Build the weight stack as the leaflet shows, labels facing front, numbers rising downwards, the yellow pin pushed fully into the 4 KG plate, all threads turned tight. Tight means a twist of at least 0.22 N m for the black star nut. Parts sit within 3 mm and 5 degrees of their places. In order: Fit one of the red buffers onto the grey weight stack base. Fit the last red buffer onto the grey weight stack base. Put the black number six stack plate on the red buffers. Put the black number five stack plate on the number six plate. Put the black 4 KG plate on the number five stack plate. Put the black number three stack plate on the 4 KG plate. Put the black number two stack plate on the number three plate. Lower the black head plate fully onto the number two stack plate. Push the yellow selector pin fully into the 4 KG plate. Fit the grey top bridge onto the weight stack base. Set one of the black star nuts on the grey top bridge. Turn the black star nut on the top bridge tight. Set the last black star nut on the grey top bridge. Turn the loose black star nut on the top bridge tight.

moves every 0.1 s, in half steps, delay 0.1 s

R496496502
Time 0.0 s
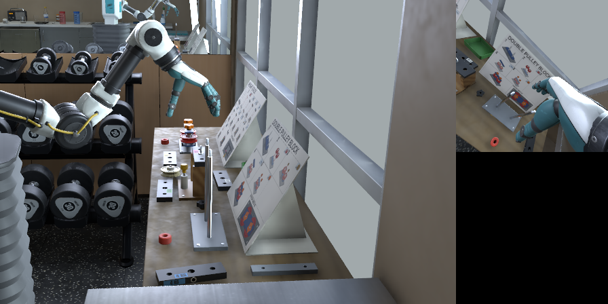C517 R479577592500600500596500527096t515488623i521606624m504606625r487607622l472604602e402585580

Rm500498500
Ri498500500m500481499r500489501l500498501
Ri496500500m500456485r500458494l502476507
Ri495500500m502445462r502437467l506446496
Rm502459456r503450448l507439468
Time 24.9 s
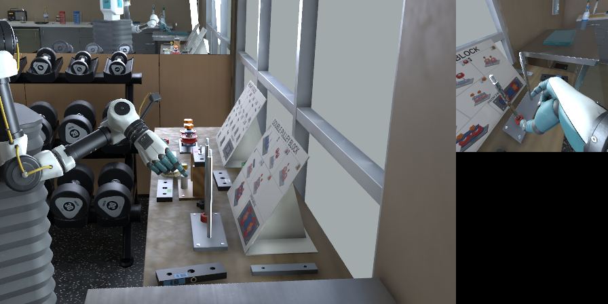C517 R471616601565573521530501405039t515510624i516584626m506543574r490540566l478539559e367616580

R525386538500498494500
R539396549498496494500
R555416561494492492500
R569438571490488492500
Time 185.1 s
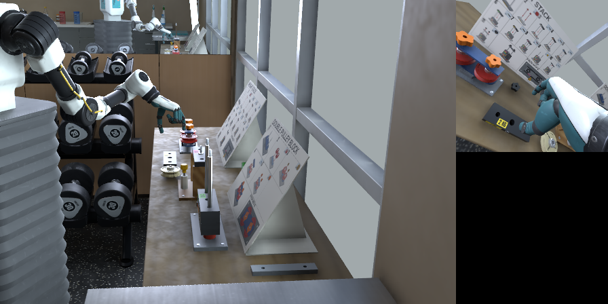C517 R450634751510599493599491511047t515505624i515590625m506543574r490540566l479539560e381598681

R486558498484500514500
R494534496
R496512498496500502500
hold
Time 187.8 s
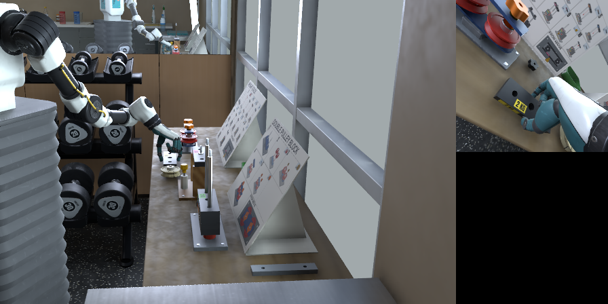C517 R448660747502599483599500512031t515514624i515578625m506543574r490540566l479539560e384596682

Rt500499500
Rt501500500i500499500
Rt501512499i502488498m500500499r500500498l500501498
Rt502524495i503477494m500500497r500500497l501500497
Rt502532492i504469490l501500497
Rm500500497r500500497l501501497
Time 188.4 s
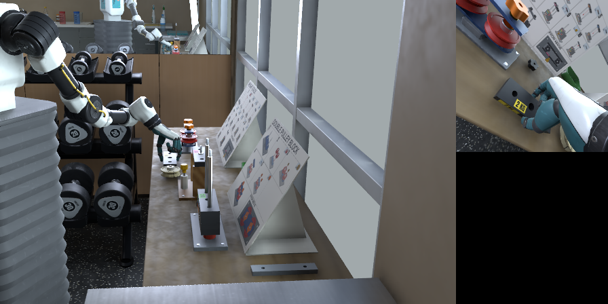C517 R448660747502599483599500512027t515516624i515574625m506543573r490540565l479539558e384596682

Rt502532491i504469490m500500497r500500497l501500497
Rm500500497r500500497l500500498
Rt503531491m500500497r500500497l500500498
hold
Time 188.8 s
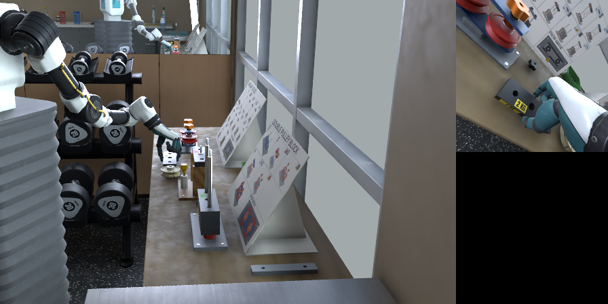C517 R448660747502599483599500512026t515518624i514573625m506543569r490540561l479539555e384596683

Rm500500497r500501497l500501498
hold
R500496498m500500497r500501498l500501498
hold
Rm500501498r499501499l500501499
hold
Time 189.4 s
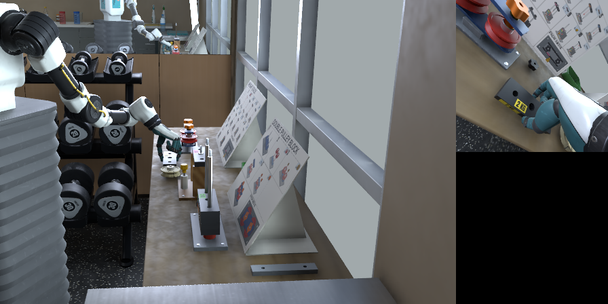C517 R448660747502599483599500512026t515517624i514573625m506544564r490541557l478541551e384596682

hold
R498482498m500501499r500501499
R498464498
R500440498
R502420500502500500500
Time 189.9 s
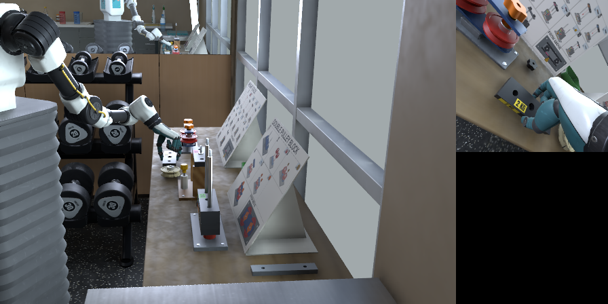C517 R449658746502599483599500512027t516517624i514573625m506545562r490543556l478542551e384597682

R510398490504496508500
R524384478506492516500
R541382461510482520500t500532491
R549394447512474520500
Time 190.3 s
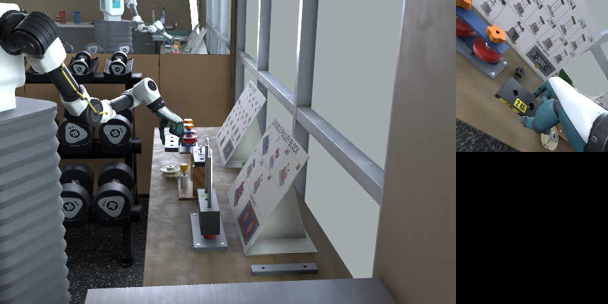C517 R452640744496599486599506515027t517517624i514573625m506545562r490543556l478542551e385599679

R551404433514466514500
R547408425512462506500
R540412421508458498500
R536410421504458492500
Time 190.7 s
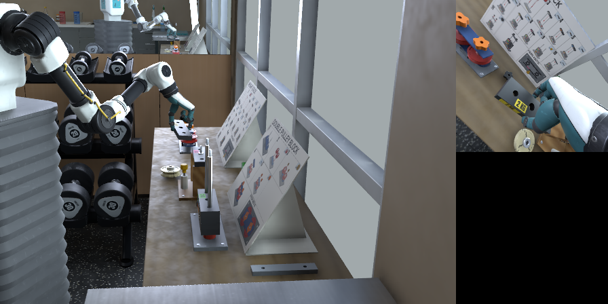C517 R461624731490599492592512537026t515518624i514573625m506545562r490543556l478542551e397602668

R532410423502460486500
R527408425500462484500
R527402431498462482500
R527396437496462482500
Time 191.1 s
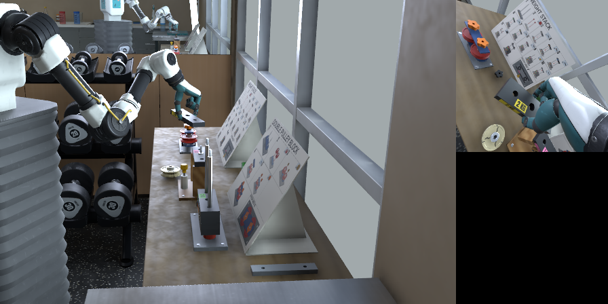C517 R468609716501600492580504561026t515518624i514573625m506545562r490543556l478542551e411602649

R527388447496464482500
R525388452496468484500
R519400464496476488500
R513420474496482492500
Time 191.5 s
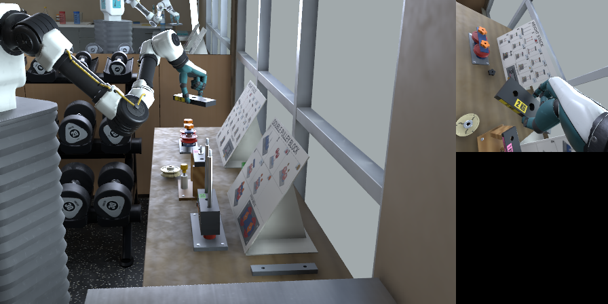C517 R474590706515598491564498577026t515518624i514573625m506545562r490543556l478542551e429590630

R504450488
hold
R496490502
hold
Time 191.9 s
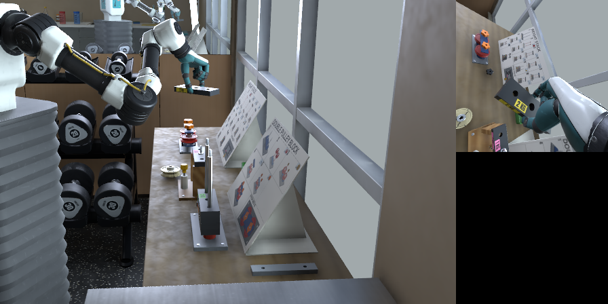C517 R476583704518598491559497581026t515518624i514573625m506545562r490543556l478542551e437579623

hold
hold
hold
R494488500
hold
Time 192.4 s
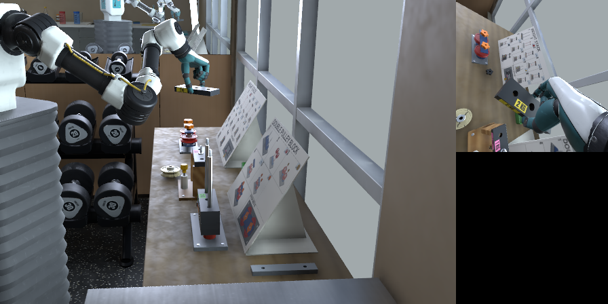C517 R476583704517598491559497581026t515518624i514573625m506545562r490543556l478542551e437579623

hold
hold
hold
B500500494
B500500484
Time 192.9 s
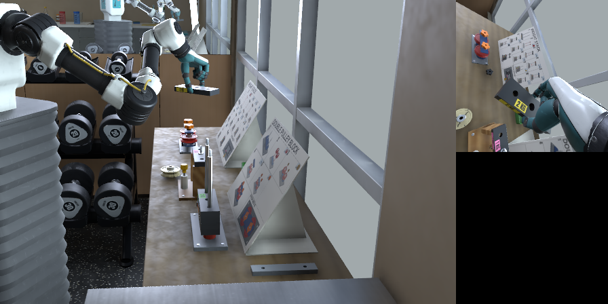C517 R476583704518598491559497581026t515518624i514573625m506545562r490543556l478542551e437579623

B500501471
B500501459
B501501448
B501501439
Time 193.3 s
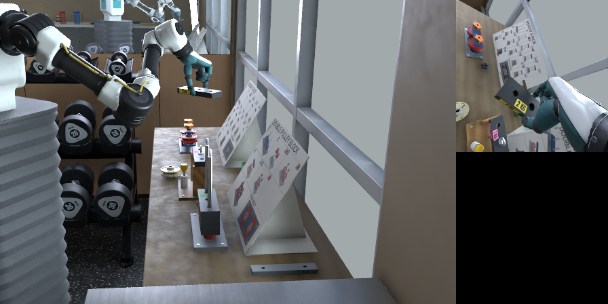C517 R479583693517598489565497576026t515518624i514573625m506545562r490543556l478542551e434579615

B501501431
B500501424
Rt500531491 B500501420
B500501418
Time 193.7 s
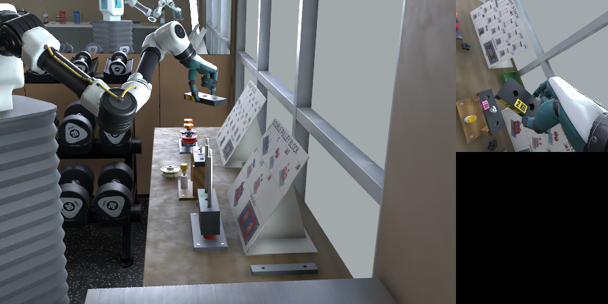C517 R485583663514598486578497562026t515518624i514573625m506545562r490543556l478542551e426579595

B501501418
B501502419
B501502422
B501501428
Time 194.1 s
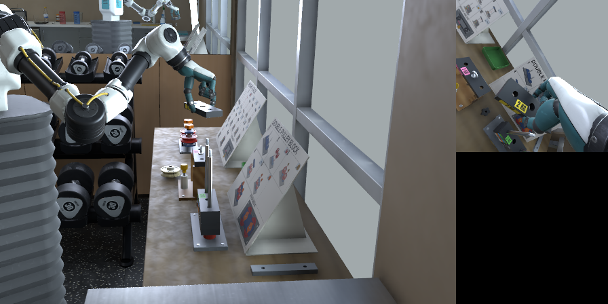C517 R484583626511598483590497543026t514518624i514573625m506545562r490543556l478542551e411579574

B501501435
B500501444
B500501455
B500500467
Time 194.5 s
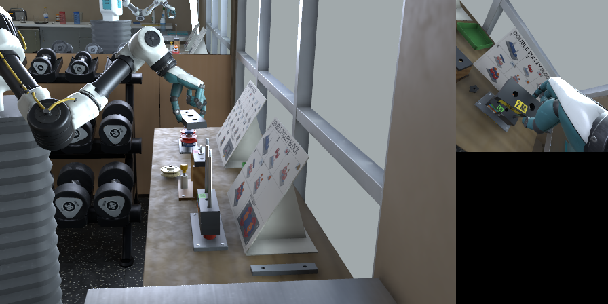C517 R477583597508598482597497525026t514518624i514573625m506545562r490543556l478542551e395579559

B500500478
hold
hold
hold
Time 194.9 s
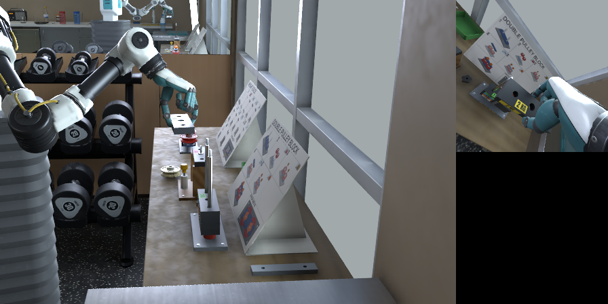C517 R473583586506598481598497518026t514518624i514573625m506545562r490543556l478542551e389579555

hold
Rt503531491
hold
hold
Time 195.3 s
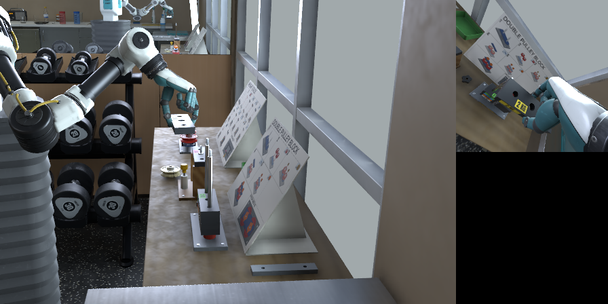C517 R473583587506598481598497518026t514518624i514573625m506545562r490543556l478542551e389579555

R486500496498502500500
R478512488496504502500
R474532479498508506500
R482542478502510506500
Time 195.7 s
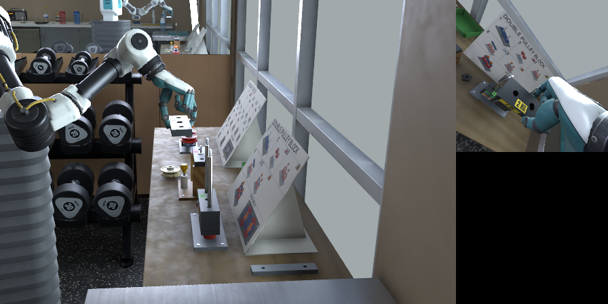C517 R471584585506598480599498517026t515518624i514573625m506545562r490543556l478542551e386576551

R502534480506510504500
R518516486506508500500
R518498496
R508494504
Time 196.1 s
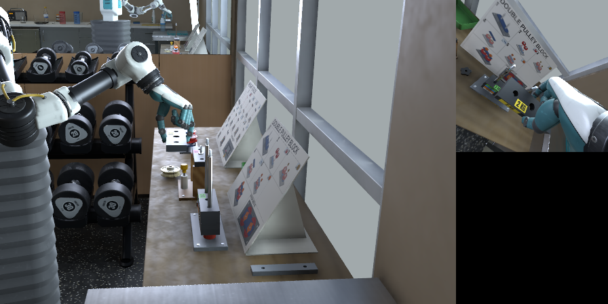C517 R471592581502598482599500511026t515518624i514573625m506545562r490543556l478542551e382573546

hold
hold
hold
hold
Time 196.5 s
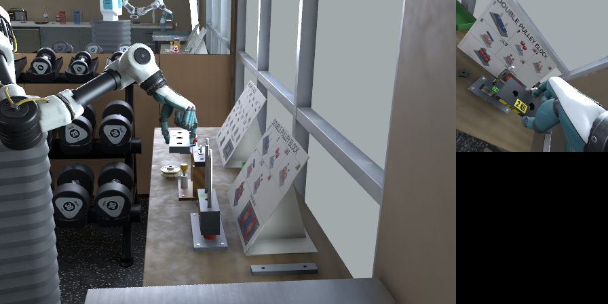C517 R472593581502598483599500510026t515518624i514573625m506545562r490543556l478542551e383575547

hold
R510488508
R524488516
R541488527
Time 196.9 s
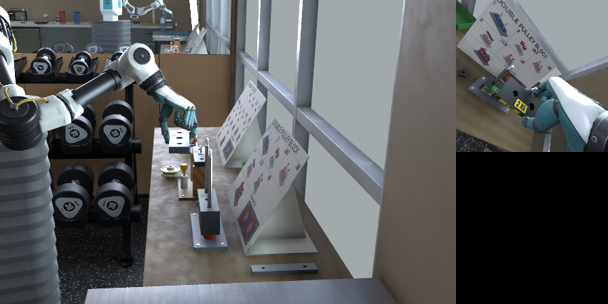C517 R472593581502598483599500510026t515518624i514573625m506545562r490543556l478542551e384576548

R553488535500498500500
R555486539
R553486537502498500500
R545488533
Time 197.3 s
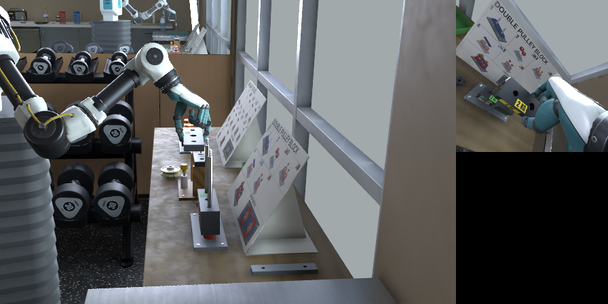C517 R482592586502599483599500511026t515518624i514573625m506545562r490543556l478542551e394588569

R536490525
R522500518t500531491
R512510510
R502516506
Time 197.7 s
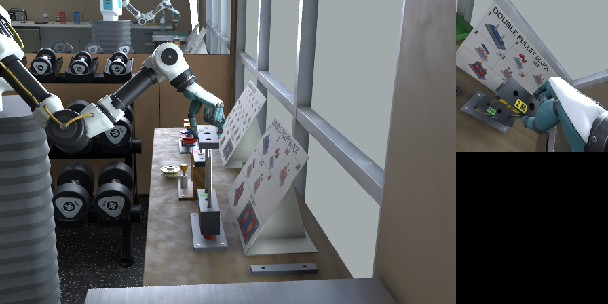C517 R490592591501599484599500511026t515518624i514573625m506545562r490543556l478542551e401589582

R498516502
R496514502
R496514502
hold
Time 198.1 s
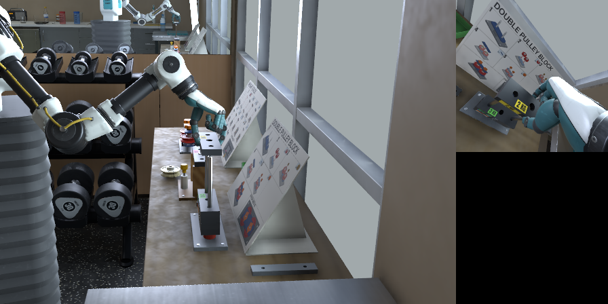C517 R491598592502599484599500511026t514518624i514573625m506545562r490543556l478542551e399591583

R496496502
hold
hold
R496490502
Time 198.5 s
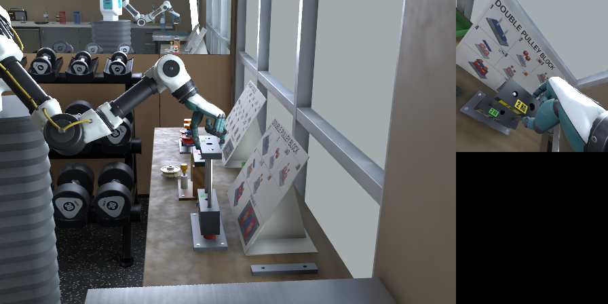C517 R491599592502599484599500511026t514518624i514573625m506545562r490543556l478542551e398591583

R496492504498502498500t503531491
R496494504
R496498504498502498500
R496500502
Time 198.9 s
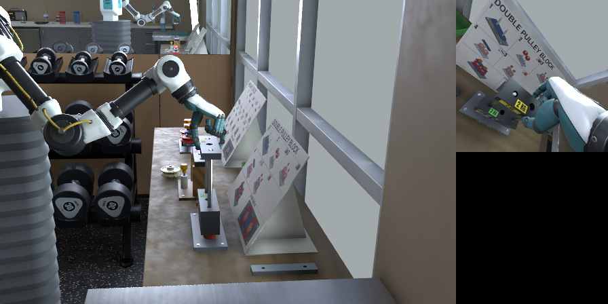C517 R491600592502599484599500511026t514518624i514573625m506545562r490543556l478542551e398592584

R496502502
R496498502
hold
hold
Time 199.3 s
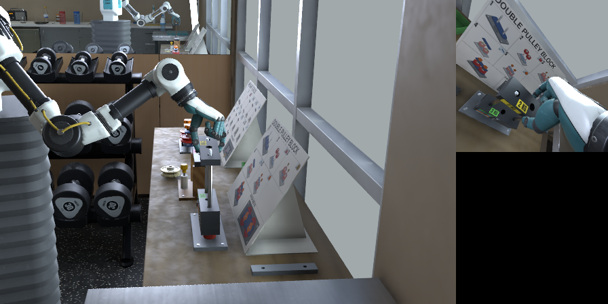C517 R491602592502599483599499510026t514518624i514573625m506545562r490543556l478542551e397593584

hold
R498518502
R498548502
R496578502
R496584502498502500500
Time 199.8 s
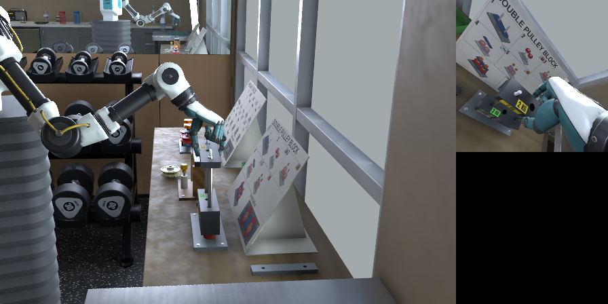C517 R491606592502599483599499510027t514517624i514573625m506545562r490543556l478542551e395594584

R496584502
R496582502
R496568500
R496552502
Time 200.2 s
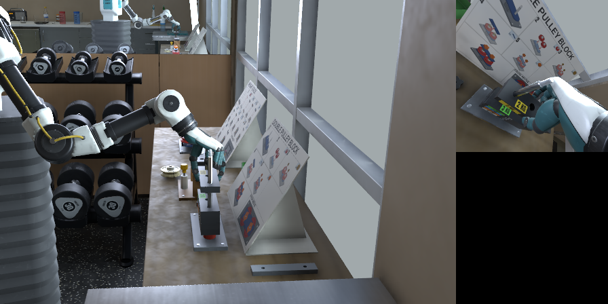C517 R491624592502598482600500510027t514517624i514572625m506545562r490543556l478542551e390599586

R496534502
R496530500t502525494i504477494
R496516500t500508499i501492499
Rt500499500i500501500
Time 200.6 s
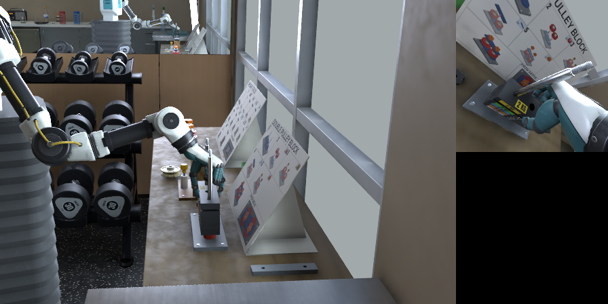C517 R491634592502598482600499510027t514517624i514573625m506545562r490543556l478542551e387601587

R496498502t500497500i500503500
Rt500495500i500504500
Rt500490500i500510500m500499505r500500503l500499501
Rt500493500i500510500m500498507r500499504l501498505
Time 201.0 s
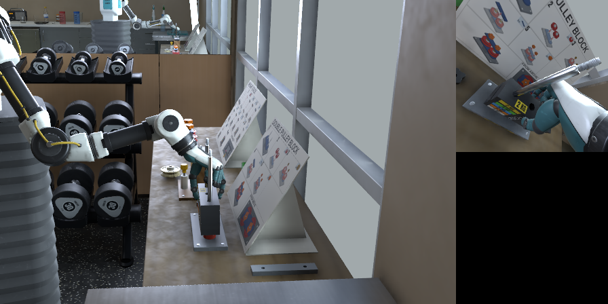C517 R491635592503598482600499509032t514514624i514576625m506545562r490543556l478542551e387601588

Rt501497500i501506500m500499508r500498507l500499504
Rt501501500m500500506l500499503
Rm500500505r500501503l500500502
Rr500500502
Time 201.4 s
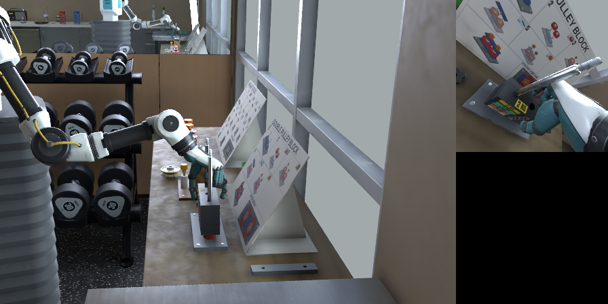C517 R491635592502598482600499509042t515508624i515585625m506544571r490541563l478540555e387601588

Rr500500502l501500502
hold
Rl500500502
Rr500499501
hold
R498486502
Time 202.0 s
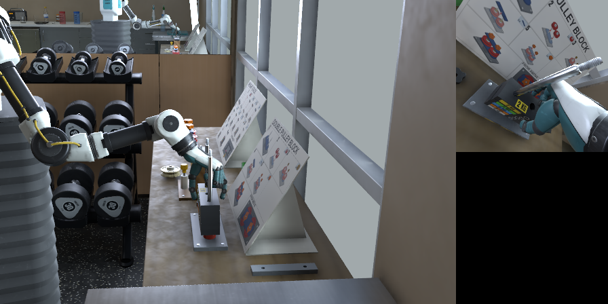C517 R490635592502598482600500509041t515508624i515585625m506543574r490540566l478540559e387602588

R498466502l501499501
R486448500
R466442497
R436446495
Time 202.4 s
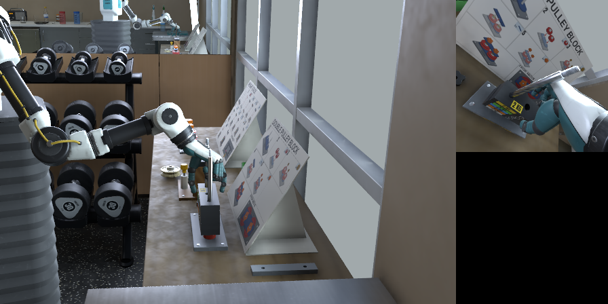C517 R489629592502598482600499509041t515508624i515585625m506543574r490540566l479539560e388601587

R410450490
R402456494502500494500t500512500i500488500
R414458504502502482500t500508500i500492500r500500499l500500499
R438458521505502470500t500503500i500497500r500501500l500501500
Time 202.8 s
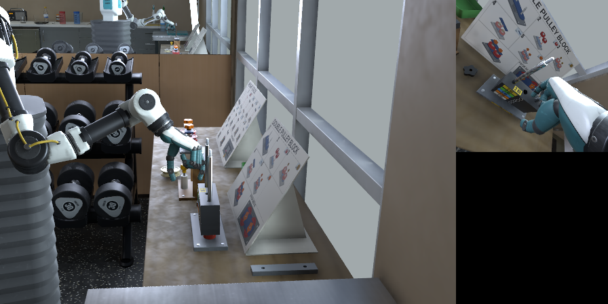C517 R474620590505598483599496509032t515514624i515579626m506543574r490540566l479539560e378601573

R461458533507502464500t500502500i500496500
R479458542509502460500
R491456546511502460500t500503500
R499454548513502458500t500503500i500496500l500499500
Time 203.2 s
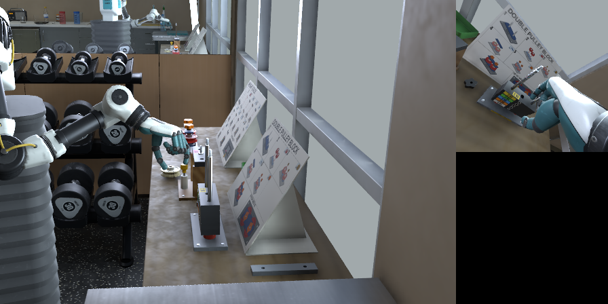C517 R468612596529595487596472507026t515517624i515574625m506543574r490541566l479540560e365603567

R509450550515500460500t501514498i501486497m500500498r500500498l500500498
R519448554515500460500t500502500i500501500m500500501r500499500l500499500
R531442559517498460500i500504500m500500501
R535444559515498464500r500500501
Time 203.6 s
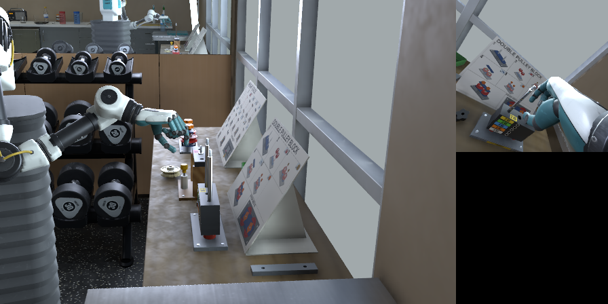C517 R470603606553585495585447502017t515524624i516569625m506543574r490540566l478539559e359609576

R531448553513498470500
R521462538508498478500
hold
R502492506
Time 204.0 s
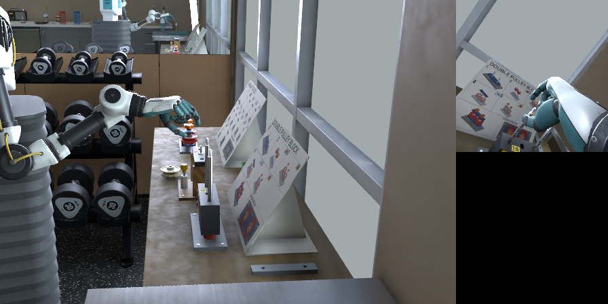C517 R477594615567574502574433499023t515520624i515573625m506543574r490540566l478538560e361613589

hold
hold
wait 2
R500500504
hold
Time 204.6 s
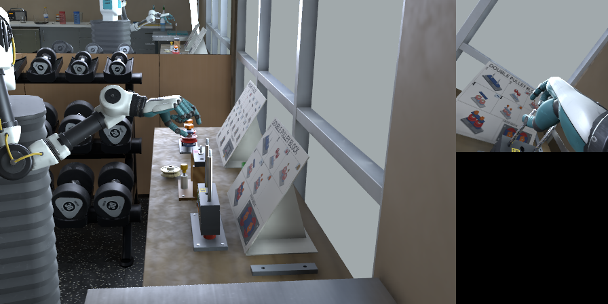C517 R477594615568574502574432499023t515520624i515573625m506543574r490540566l478538560e361613590

hold
hold
B500500501
B500500510
B500499528
